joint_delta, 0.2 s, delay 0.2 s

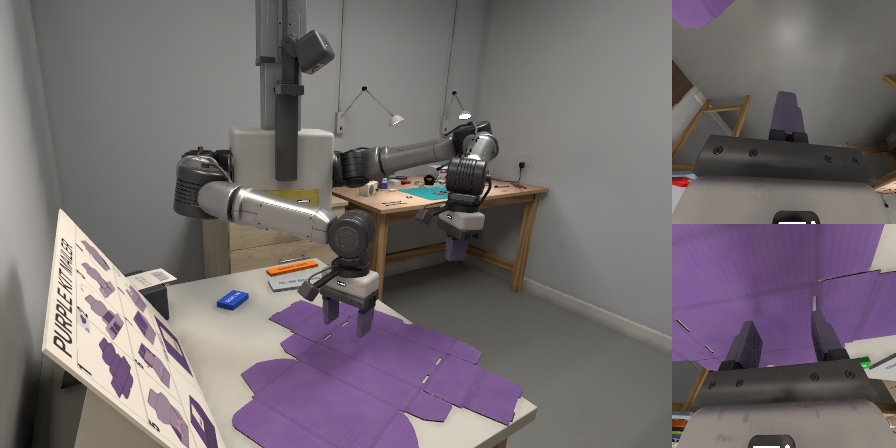R joints 93 4 -100 60 -82 83 -72, 622 24 52, 0 0 -100, -78 -62 0, 62. L joints 118 47 -120 96 108 -80 -50, 547 295 137, 0 0 -100, -100 4 0, 0. Torso joints 396. Base. Camera 1235 -204 437, -91 29 -29, 29 95 4

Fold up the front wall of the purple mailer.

R499500500500500499500500 L440440529431489515319500 B500500500
